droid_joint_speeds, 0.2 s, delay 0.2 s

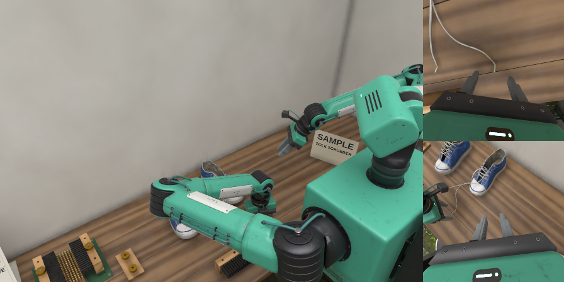R joints 112 58 -123 124 -100 41 19, 544 -197 211, 36 40 -84, 76 -65 1, 29. L joints 82 19 -111 111 -102 72 71, 418 23 34, -8 3 -100, -39 -92 0, 67. Torso joints 640. Base. Camera -200 650 1073, 67 -46 -59, -58 -81 -3

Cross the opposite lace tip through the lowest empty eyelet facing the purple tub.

[0.00, 0.00, 0.00, 0.00, 0.00, 0.00, 0.00, 0.74, 0.00, 0.00, 0.00, 0.00, 0.00, 0.00, 0.00, 0.39, 0.000, 0.000, 0.000, 0.00]
